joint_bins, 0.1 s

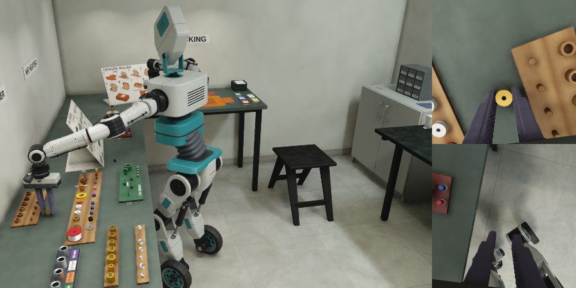R joints 98 51 -80 128 -76 100 -56, 334 -182 182, 0 0 -100, -71 -71 0, 26. L joints 87 102 -105 56 -79 76 -108, 183 777 21, 0 0 -100, 87 50 0, 25. Torso joints 328. Base. Camera -1047 1640 899, 43 -81 -39, -88 -47 1

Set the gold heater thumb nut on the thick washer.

128 128 128 128 128 128 128 51 127 130 142 130 120 139 129 38 128 128 128 128
